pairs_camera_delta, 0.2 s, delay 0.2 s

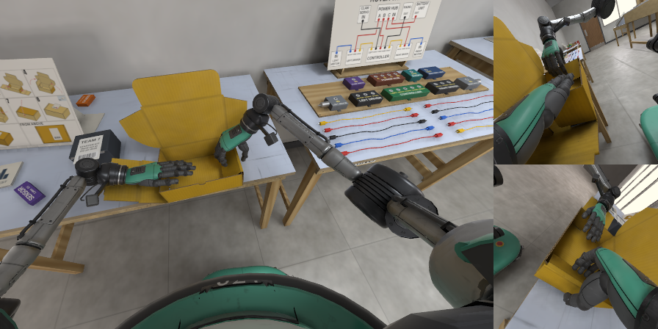R -44 -14 621, 0 58 81, -97 21 -15, 48, tips 15 14 125, 21 77 126, 4 77 125, -12 77 122, -28 79 109. L -249 86 605, 46 58 67, -83 54 11, 28, tips 50 -105 74, 27 -144 97, 4 -153 102, -18 -145 97, -40 -123 85. Base. Head -5 50. Camera 1337, 1 -58 -81

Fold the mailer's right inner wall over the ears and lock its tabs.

R: position x=+0 y=+5 z=+9 rotation rx=-0.1 ry=+0.1 rz=+0.0 grip=-3 thumb thumb_x=+0 thumb_y=+3 thumb_z=+0 index index_x=+0 index_y=-1 index_z=+0 middle middle_x=+0 middle_y=+0 middle_z=+0 ring ring_x=+0 ring_y=+0 ring_z=+0 little little_x=+0 little_y=+0 little_z=+0 | L: position x=+1 y=+4 z=+4 rotation rx=-0.7 ry=+0.3 rz=+0.0 grip=+1 thumb thumb_x=+1 thumb_y=+1 thumb_z=+1 middle middle_x=+0 middle_y=+0 middle_z=+1 ring ring_x=+0 ring_y=+0 ring_z=+0 little little_x=+1 little_y=+0 little_z=-1 | base forward=+0 left=+0 turn_left=+0.0
